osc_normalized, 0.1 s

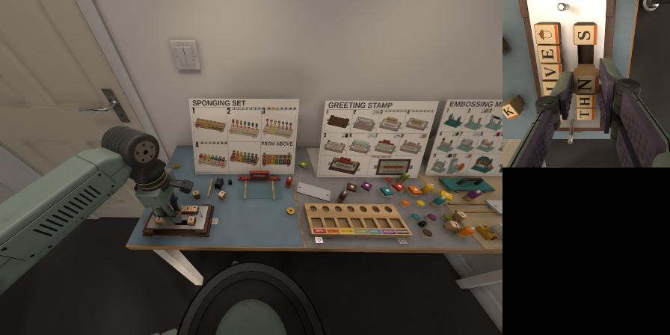R 485 226 93, 0 1 -100, -100 2 0, 23. Base. Head 0 46. Camera 237 0 539, 70 0 -72, 0 -100 0

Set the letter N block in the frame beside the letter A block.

[0.000, 0.000, -0.013, 0.000, -0.007, 0.000, 0.69, 0.000, 0.000, 0.000, 0.000, 0.000]
